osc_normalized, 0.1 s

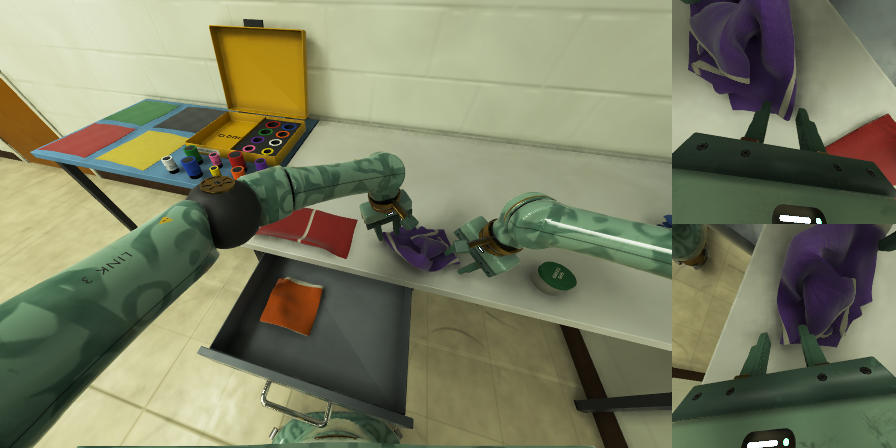R 466 -294 832, 24 12 -96, 85 45 27, 40. L 552 -139 834, 6 -24 -97, -24 94 -24, 36. Base. Head 0 49. Camera 174 0 1299, 66 0 -75, 0 -100 0

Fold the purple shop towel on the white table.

[0.004, 0.003, -0.015, 0.000, 0.000, 0.000, 0.27, 0.006, -0.005, -0.016, 0.000, 0.000, 0.000, 0.35, 0.000, 0.000, 0.000, 0.000, 0.000]
